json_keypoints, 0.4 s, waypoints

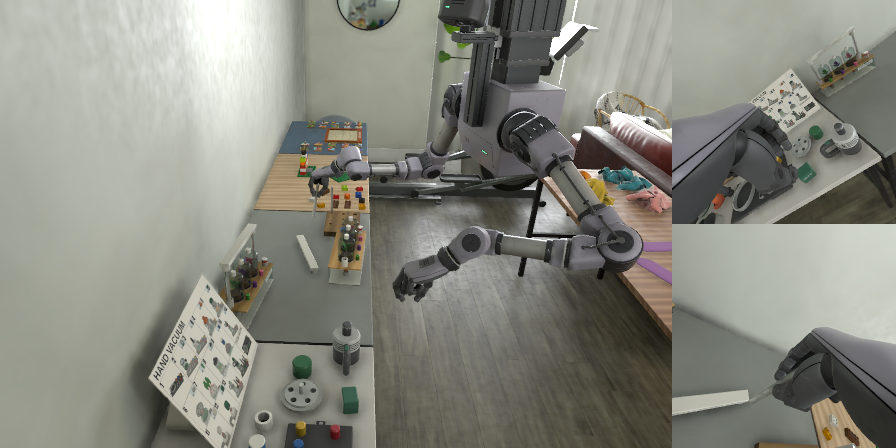R 493 -500 245, 16 -10 -98, 82 -54 19, 4, tips 15 37 124, 21 56 125, 5 55 125, -11 40 59, -27 38 54. L 399 350 323, 16 -4 -99, -95 25 -17, 23, tips 15 -28 124, 22 -66 125, 5 -66 125, -11 -40 66, -27 -38 60. Base. Camera 821 1359 1092, -19 -87 -46, -98 21 1
{"right": {"points": [473.5, -487.8, 362.4, 483.3, -493.9, 242.3, 503.0, -506.7, 247.0], "thumb": [15.3, 36.5, 123.8], "index": [21.2, 55.7, 124.9], "middle": [5.0, 55.1, 125.1], "ring": [-11.5, 40.2, 59.0], "little": [-27.2, 37.8, 54.1]}, "left": {"points": [379.5, 355.7, 440.9, 378.6, 355.9, 319.0, 420.0, 345.0, 326.4], "thumb": [15.1, -27.6, 124.2], "index": [22.2, -66.1, 125.1], "middle": [5.0, -66.1, 125.4], "ring": [-11.3, -40.0, 65.9], "little": [-27.0, -37.6, 59.7]}, "base": [0.0, 0.0, 0.000]}

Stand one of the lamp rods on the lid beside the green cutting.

{"right": {"points": [487.3, -384.6, 396.3, 503.7, -393.1, 277.3, 522.5, -398.1, 281.9], "thumb": [16.1, 45.4, 120.9], "index": [21.2, 49.9, 122.9], "middle": [5.0, 50.9, 123.1], "ring": [-11.4, 41.2, 57.3], "little": [-27.2, 39.0, 51.8]}, "left": {"points": [379.7, 355.6, 440.7, 378.7, 355.6, 318.7, 420.2, 344.6, 326.2], "thumb": [15.1, -27.9, 124.2], "index": [21.8, -65.3, 125.1], "middle": [5.0, -65.9, 125.4], "ring": [-11.3, -40.0, 66.0], "little": [-27.1, -37.5, 59.8]}, "base": [0.0, -0.1, 0.000]}
